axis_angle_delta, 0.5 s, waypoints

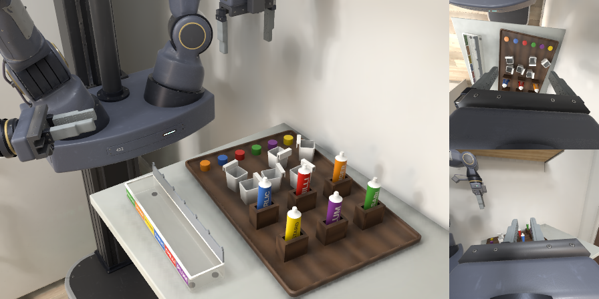R 418 -214 318, 42 89 15, 91 -42 0, 26. L 319 198 337, 0 0 -100, 0 100 0, 110. Base. Camera 1222 -451 782, -70 45 -55, 55 83 -2

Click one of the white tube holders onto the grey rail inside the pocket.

right position: -0.1 0.3 0.0; rotation: -0.45 0.53 0.72 0.1
left position: 0.0 0.3 0.0
base: 0.7 -3.3 0.0
